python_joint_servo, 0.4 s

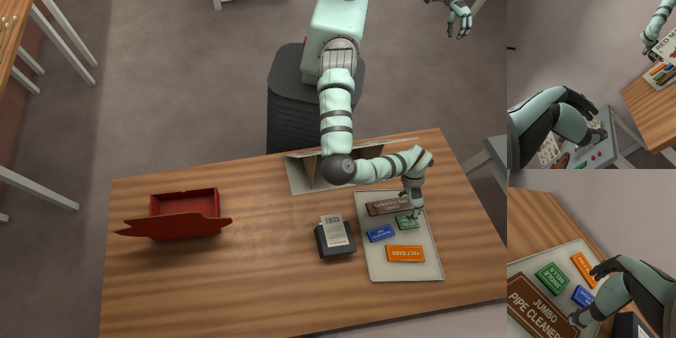R joints 16 78 -34 114 64 -100 136, 390 -468 128, 0 0 -100, 47 -88 0, 68, tips 12 -1 104, 18 80 105, 3 79 105. L joints 32 73 -23 123 105 -41 -1, 440 166 340, 25 -43 -87, -49 72 -49, 26, tips 13 -20 105, 18 -59 105, 3 -59 106. Torso joints 320. Base. Camera -13 -886 1053, -15 40 -90, 96 28 -4
right.servo_j([0.277, 1.360, -0.601, 1.990, 1.115, -1.741, 2.375])
right.gripper.move(0.068)
right.move_thumb(0.012, -0.001, 0.104)
right.move_index(0.018, 0.080, 0.105)
right.move_middle(0.003, 0.079, 0.105)
left.servo_j([0.559, 1.267, -0.408, 2.151, 1.831, -0.720, -0.025])
left.gripper.move(0.026)
left.move_thumb(0.013, -0.020, 0.105)
left.move_index(0.018, -0.059, 0.105)
left.move_middle(0.003, -0.059, 0.106)
torso.move(0.320)
base.move(0.000, 0.000, 0.000)

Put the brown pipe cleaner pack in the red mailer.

right.servo_j([0.246, 1.246, -0.659, 1.883, 0.973, -1.687, 2.397])
right.move_thumb(0.012, -0.001, 0.105)
right.move_index(0.018, 0.079, 0.105)
right.move_middle(0.003, 0.080, 0.105)
left.move_index(0.018, -0.058, 0.105)
left.move_middle(0.003, -0.058, 0.106)
